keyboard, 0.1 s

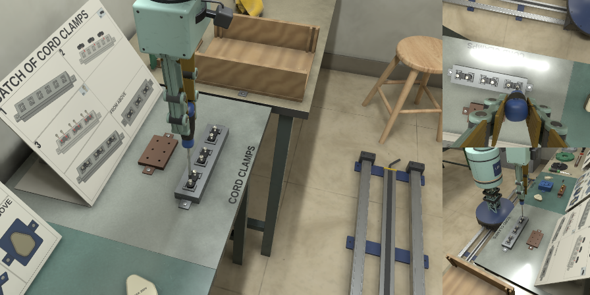R -68 504 577, 0 100 0, -24 0 -97, 32. Camera 726, 0 71 70, 100 0 0

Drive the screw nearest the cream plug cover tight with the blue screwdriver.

> q9 x32
